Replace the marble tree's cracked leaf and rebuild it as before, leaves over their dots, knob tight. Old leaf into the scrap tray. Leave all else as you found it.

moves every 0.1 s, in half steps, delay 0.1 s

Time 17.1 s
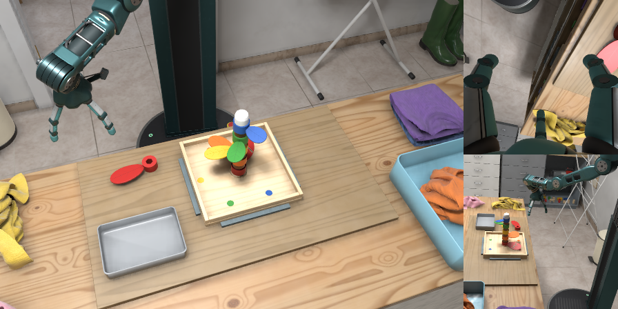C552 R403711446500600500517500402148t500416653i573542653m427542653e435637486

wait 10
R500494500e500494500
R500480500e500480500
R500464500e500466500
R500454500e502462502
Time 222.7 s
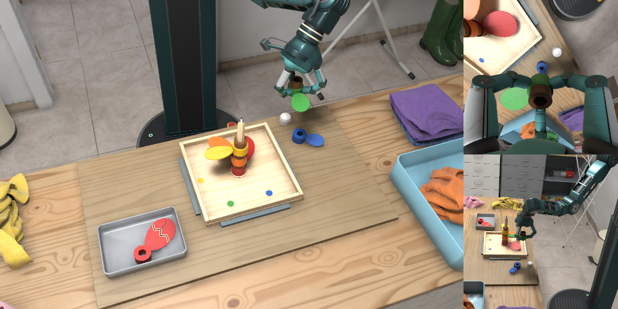C552 R540685452500600500578500563031t500475636i520512636m480512636e508640510

R432456434500522502500i494495496m506495496
R432458434500522502500i494495496m506495496
R432460434500522502500i494495496m506495496
R430464434500522500500i495495497m506495496
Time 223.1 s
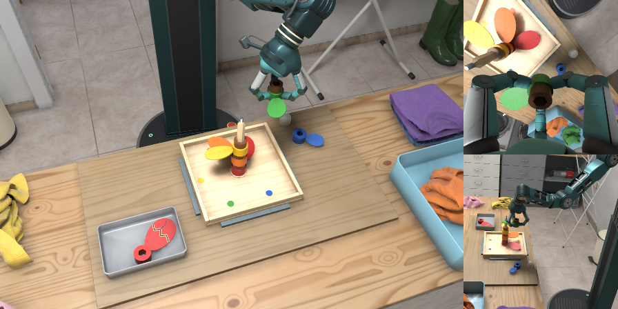C552 R526676438500600500587500549031t500475636i520512636m480512636e504635499

R430468434500520500500i495495497m506495496
R436476440500518500500i495495496m506495496
R444484446500516502500i495495496m506495496
R461500463500512502500i495495496m506495496
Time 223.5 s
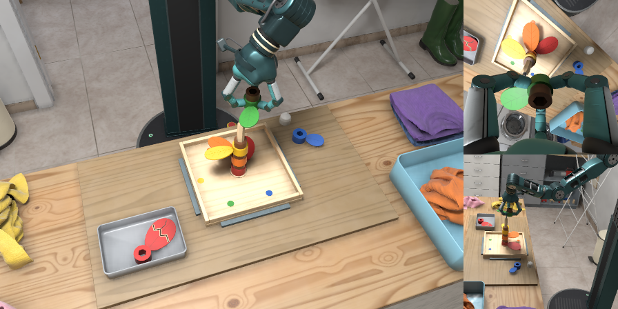C552 R511670424500600501593500536031t500475636i520512636m480512636e499628488

R479510479498506500500i495495497m506495496
R492508492498502500500i495495497m506495496
R498502498i495495497m506495496
Ri495495497m506495496
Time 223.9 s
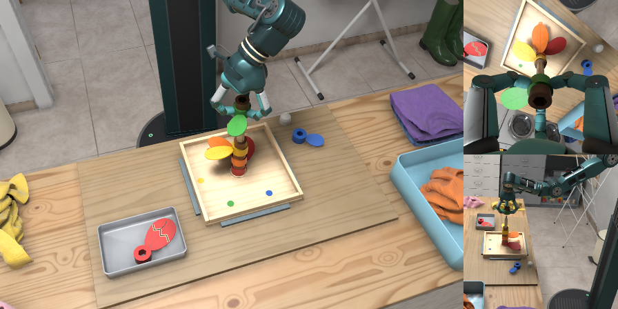C552 R507671420500600501595500532031t500475636i520512636m480512636e496624484

Ri495495497m506495496
Ri495495497m506495496
Ri495494497m506495496
Ri495494497m506495496
Ri495494497m506495496
R500502500i495494497m506495496
R500512500i495494497m506495496
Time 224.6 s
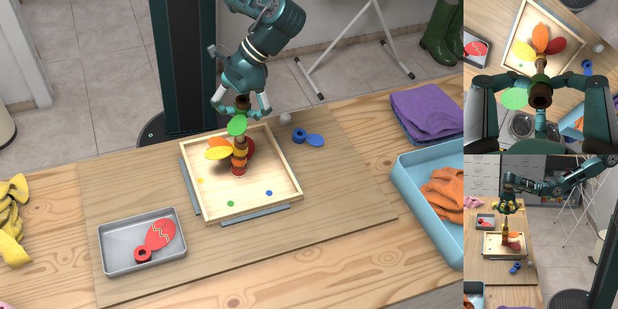C552 R507671420499600501595500532031t500475636i520512636m480512636e497624484

R500524500498502502500i495494497m505495496
R500528500i495494497m505495496
R500524500i495494497m505495496
R500522500i495494497m505495497
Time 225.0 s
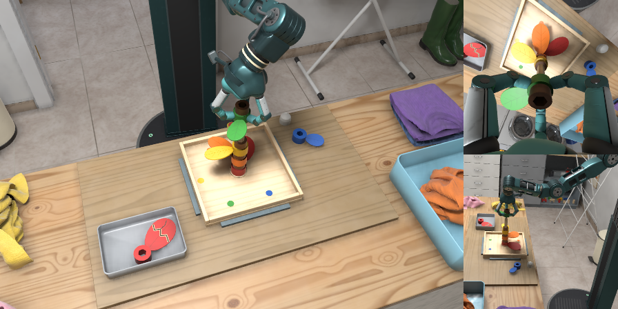C552 R507676420498600500595501531031t500475636i521512636m480512636e497625485

R500522500i495494497m505495497
R500522500i495494497m505495497
R500524500i495494497m505495497
R500524500i495494497m505495497
